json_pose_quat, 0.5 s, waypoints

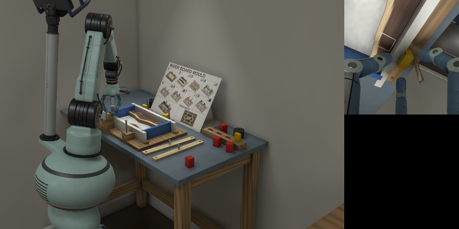R 280 274 105, -6 0 -100, -100 1 6, 48, tips 0 -25 146, 32 18 146, -30 16 146. Base. Camera -866 -1520 931, 61 70 -37, 75 -66 0
{"arm": {"position": [0.280, 0.274, 0.105], "rotation": [0.021, 0.704, -0.710, -0.023], "gripper": 0.048, "thumb": [0.000, -0.025, 0.146], "index": [0.032, 0.018, 0.146], "middle": [-0.030, 0.016, 0.146]}, "base": [0.000, 0.000, 0.000]}

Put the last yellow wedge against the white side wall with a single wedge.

{"arm": {"position": [0.280, 0.274, 0.120], "gripper": 0.046, "thumb": [0.000, -0.031, 0.146], "index": [0.028, 0.016, 0.147], "middle": [-0.027, 0.016, 0.147]}}
